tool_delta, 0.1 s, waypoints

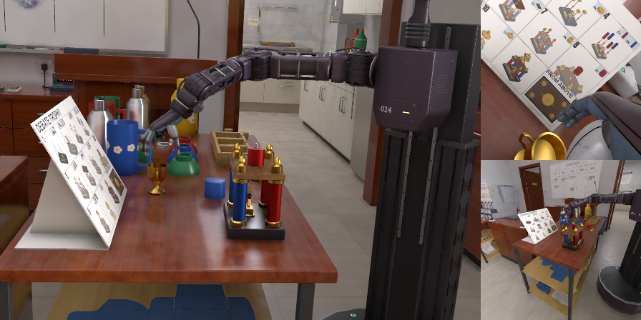R -196 364 1552, 1 100 0, -98 1 -21, 69, tips 12 -2 105, 20 80 106, 5 80 106, -8 34 55, -18 33 50. Base. Camera 1245, 1 23 97, 100 -5 0

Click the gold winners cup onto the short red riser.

R484513508498499504500t500501500i500500500m500500500r500500500l500500500 B500500500
